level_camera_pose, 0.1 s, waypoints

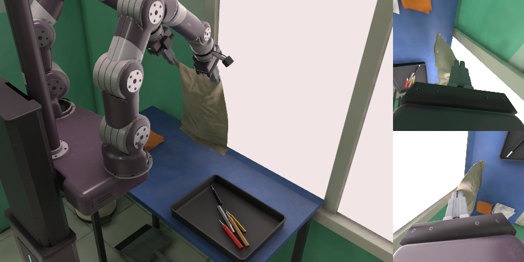R 71 645 1227, 28 87 39, -42 48 -77, 1. L -79 647 1363, 43 87 25, 57 -47 67, 1. Base. Camera 1041, 1 58 82, 100 -1 0
R518661557528587539458548423001 L480662591543587525557453567001 B500500500

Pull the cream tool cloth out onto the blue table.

R519657557530585543461552424000 L482658592545585529555449566000
